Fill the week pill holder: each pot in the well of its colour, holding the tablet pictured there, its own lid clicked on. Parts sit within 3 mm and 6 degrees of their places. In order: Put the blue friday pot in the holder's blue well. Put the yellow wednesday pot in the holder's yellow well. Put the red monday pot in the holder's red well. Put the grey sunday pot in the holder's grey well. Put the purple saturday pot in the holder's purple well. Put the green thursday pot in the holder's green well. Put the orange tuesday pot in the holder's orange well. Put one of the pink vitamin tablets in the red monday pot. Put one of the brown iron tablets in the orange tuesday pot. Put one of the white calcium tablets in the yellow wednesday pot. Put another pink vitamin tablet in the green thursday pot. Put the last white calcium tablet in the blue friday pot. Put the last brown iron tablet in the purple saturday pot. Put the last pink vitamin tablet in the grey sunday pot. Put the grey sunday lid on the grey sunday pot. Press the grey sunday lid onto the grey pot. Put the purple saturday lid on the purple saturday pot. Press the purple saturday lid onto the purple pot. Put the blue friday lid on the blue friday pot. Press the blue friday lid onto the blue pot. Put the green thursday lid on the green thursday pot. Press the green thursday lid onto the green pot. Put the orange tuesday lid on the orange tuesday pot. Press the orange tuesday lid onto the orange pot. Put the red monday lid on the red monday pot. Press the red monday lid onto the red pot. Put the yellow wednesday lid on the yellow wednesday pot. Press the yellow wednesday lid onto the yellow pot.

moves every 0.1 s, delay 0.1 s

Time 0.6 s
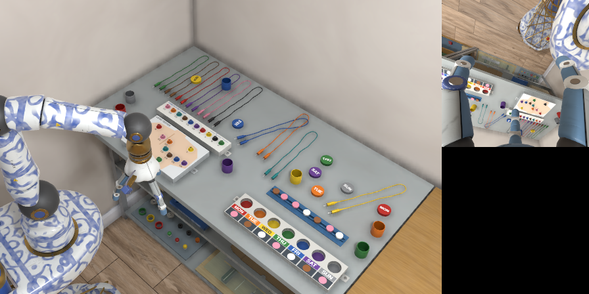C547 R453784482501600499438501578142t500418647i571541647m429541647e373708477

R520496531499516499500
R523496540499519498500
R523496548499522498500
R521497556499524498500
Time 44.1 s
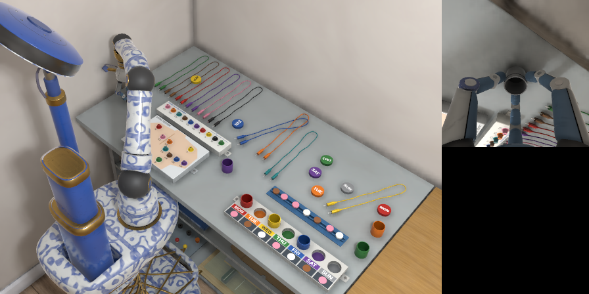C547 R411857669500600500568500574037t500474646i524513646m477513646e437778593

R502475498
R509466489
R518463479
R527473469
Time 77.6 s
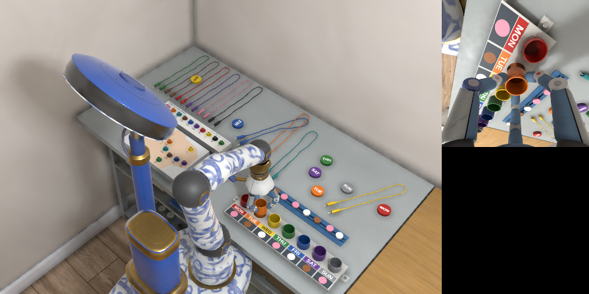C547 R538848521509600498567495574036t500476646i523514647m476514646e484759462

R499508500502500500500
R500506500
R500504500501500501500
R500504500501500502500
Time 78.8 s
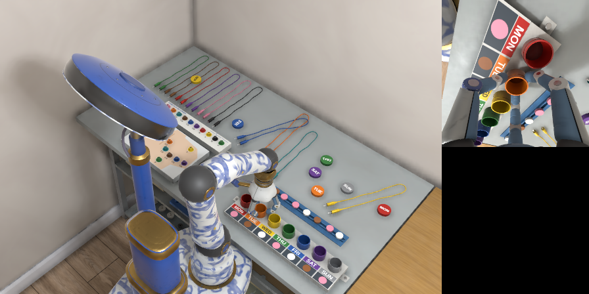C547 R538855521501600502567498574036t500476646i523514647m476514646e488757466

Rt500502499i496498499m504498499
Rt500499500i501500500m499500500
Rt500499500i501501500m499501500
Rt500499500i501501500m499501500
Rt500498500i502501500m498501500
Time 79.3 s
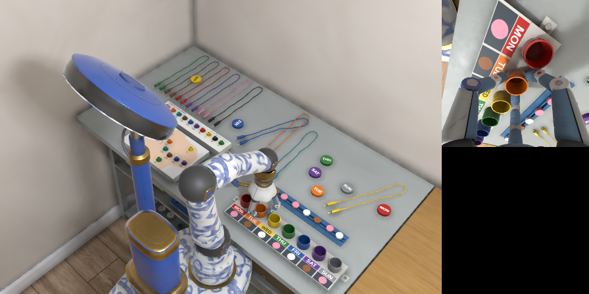C547 R538855521501600502567498574040t500474647i525515647m474515647e487757466

Rt500493500i505503500m495503500
Rt500493500
Ri502501500m498501500
hold
hold
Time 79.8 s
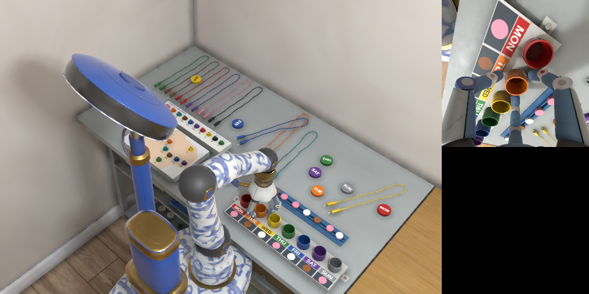C547 R538855521501600502567498574051t500467647i529517647m471517647e487757466

hold
R501490501t500495500i504503500m496502500
R504480504t500490500i508505500m492505500
R515478513
R528482524m495503500
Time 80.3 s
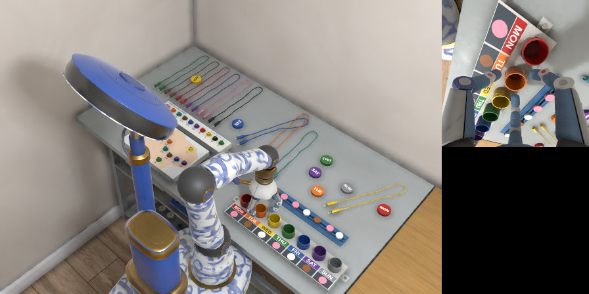C547 R540850522501600502567498574063t500460647i534520647m466520647e488757466

R536490530499501501500
R537498531
R534507528
R527514523500500499500
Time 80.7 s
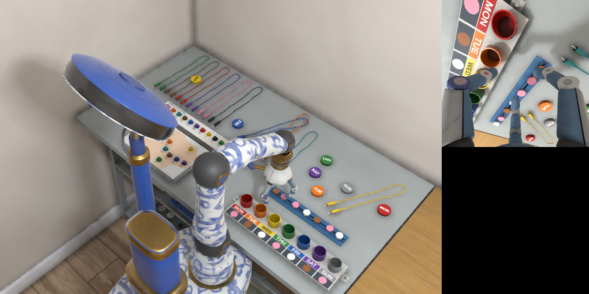C547 R554847534499600501568500573070t500457647i537521647m463522647e501756482

R517517514
R508516507500500500500
R502510502
hold
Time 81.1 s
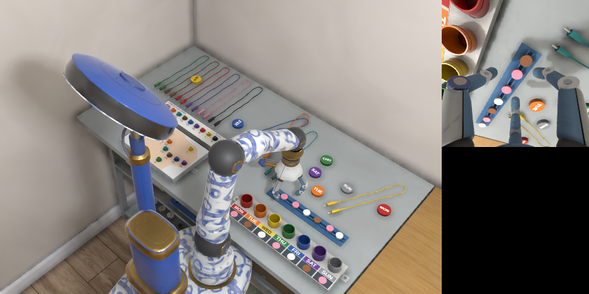C547 R561853539499600500568501573070t500457647i537521647m463522647e507757488

hold
hold
hold
R502508502500501499500t500506500i495497500m505497500
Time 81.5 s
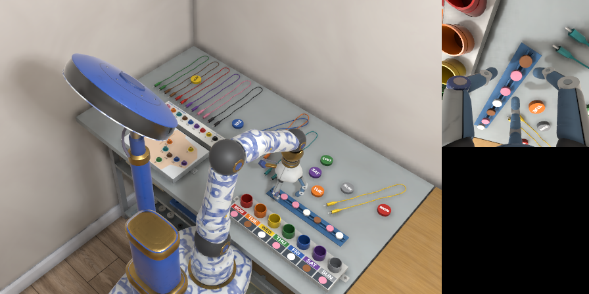C547 R561853539500600500568500573070t500457647i537521647m463522647e507757489

R503516505500502499500t500511500i490494500m510494500
R502517505t500512500i489494500m511494500
R501512502t500513500i489493500m511494500
R500506500t500513500i489493500m511494500
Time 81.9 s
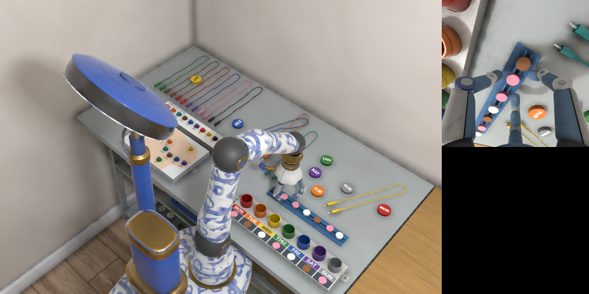C547 R562860541500600500569500572044t500470647i526515647m474516647e509758492

R500503500t500513500i489493500m511493500
Rt500511500i489494500m511493500
Rt500504499i495497498m505497498
Rt500505498i493496497m506496497
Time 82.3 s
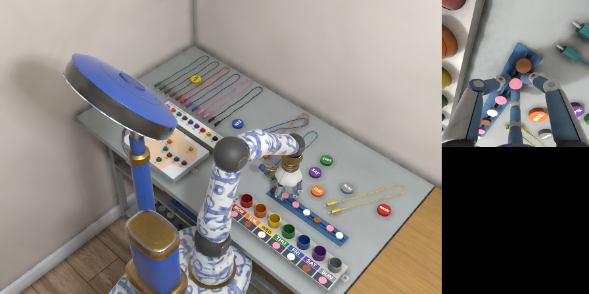C547 R562860541500600500569500572021t500482647i516509648m483510648e510758492

Ri494497496
R500498499m505497497
R500490499t500504498
R498480499i495497498
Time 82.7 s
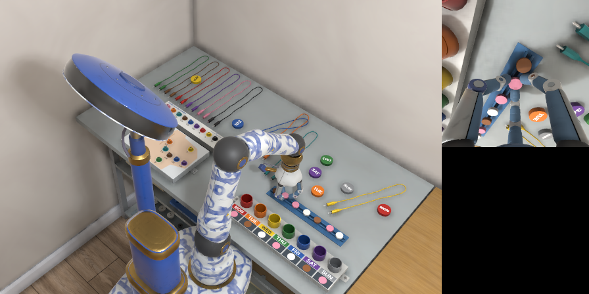C547 R562859540500600500569500572020t500483647i515509646m483509646e509757491

R490471498
R479468495
R467475491
R459487488499499500500
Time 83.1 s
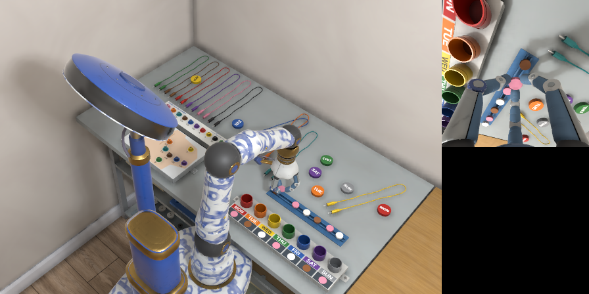C547 R553847538501600501569499572020t500483646i516509646m483509646e501756482

R455496486
R454500486
R459504488
R464507490
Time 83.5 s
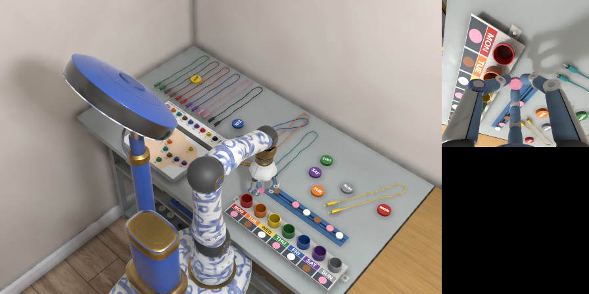C547 R537846534501600500569499573020t500483646i516509646m483509646e493756472

R475510493500499501500
R487512496
R495508498
R498503499
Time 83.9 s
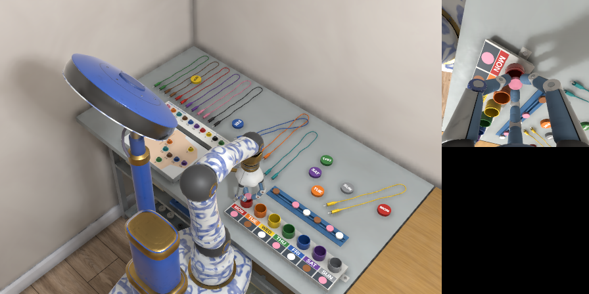C547 R527851531501600500568499573020t500483646i516509646m483509646e488757466

hold
hold
hold
R500500500i496497498m506498498
R499500501
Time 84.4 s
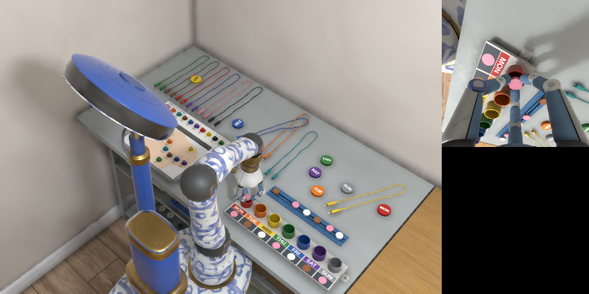C547 R527851531501600500568500573020t500483646i516509646m484509646e489757466

hold
hold
hold
Rt500502499i497498499m502499499
Rt500499500i499500500m500499500
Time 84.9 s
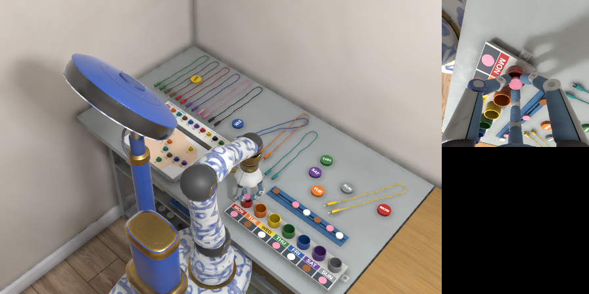C547 R527851532501600500568500573020t500483646i516509647m484510646e489757466

Ri501501500m499500500
Rt500498500i502501500m499501500
Rt500498500i502501500m498502500
Rt500497500i503501500m498502500
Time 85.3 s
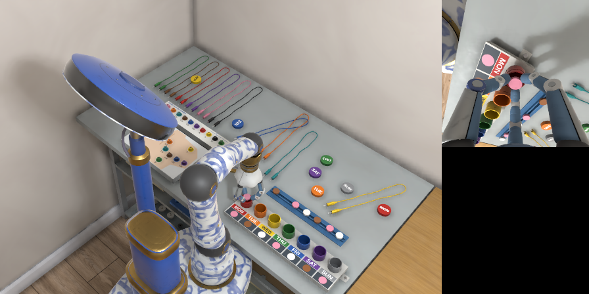C547 R527851532501600500568500573024t500481647i517510647m482510647e489757466

Rt500494500i505503500m495503500
Rm496502500
hold
hold
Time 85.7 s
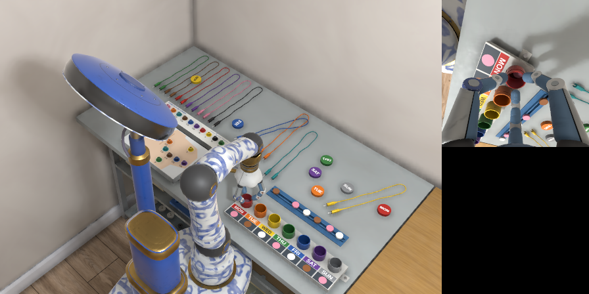C547 R527851532501600500568500573035t500475647i522512647m478513647e489757466

hold
hold
R505493503t500494500i505503500m495502500
R512486507t500489500i509506500m491505500
R524488514t500484500i513508500m487508500
